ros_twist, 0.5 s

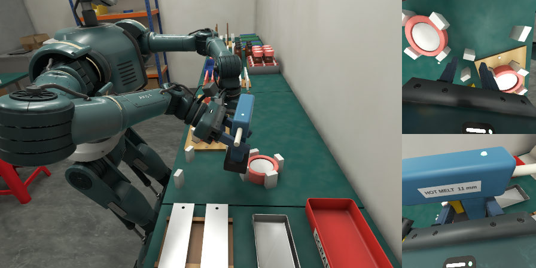R 476 -263 192, 86 -13 -49, -15 -99 0, 58. L 439 -93 114, 0 -2 -100, -84 54 -1, 46. Base. Camera 438 -745 513, -12 84 -52, 99 9 -8

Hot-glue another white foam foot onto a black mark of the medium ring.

right_twist: {linear: {x: 0.000, y: 0.000, z: 0.000}, angular: {x: 0.00, y: 0.00, z: 0.00}}
right_gripper: {position: 0.055}
left_twist: {linear: {x: -0.002, y: 0.006, z: -0.092}, angular: {x: 0.00, y: 0.00, z: 0.02}}
left_gripper: {position: 0.046}
cmd_vel: {linear: {x: 0.000, y: 0.000}, angular: {z: 0.000}}
